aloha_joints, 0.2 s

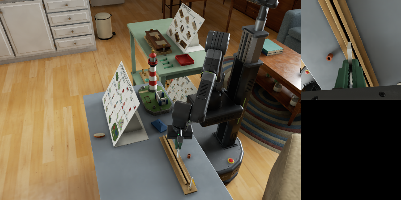R joints -51 40 70 0 70 -21, 466 392 847, 0 1 -100, 95 -32 0, 5. Torso joints 299. Base. Camera 814 1058 1739, -24 -74 -63, -95 31 -1
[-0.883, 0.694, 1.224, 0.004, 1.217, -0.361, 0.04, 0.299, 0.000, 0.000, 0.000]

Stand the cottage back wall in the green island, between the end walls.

[-0.862, 0.644, 1.288, 0.003, 1.204, -0.207, 0.00, 0.299, 0.000, 0.000, 0.000]
